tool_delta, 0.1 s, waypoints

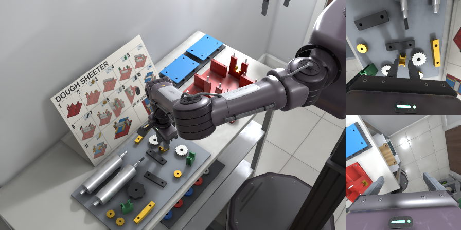R 431 989 1393, 1 100 0, 86 -1 51, 110. L -36 1156 813, 0 100 1, -59 0 81, 26. Base. Camera 1206, 0 77 63, 100 0 0

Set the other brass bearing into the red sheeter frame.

R500500500 L500498522501501503500 B500500500
